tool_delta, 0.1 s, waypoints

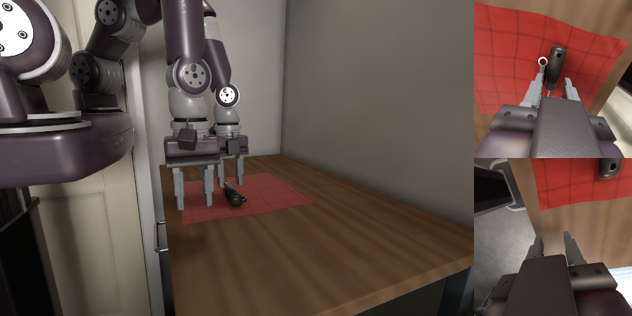R -84 182 404, -1 100 0, 95 1 32, 42. L -21 208 581, 2 100 -8, -94 0 -34, 42. Base. Camera 1141, 0 24 97, 100 1 0

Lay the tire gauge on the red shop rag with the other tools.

R501500500500500500500 L378551470500498500501
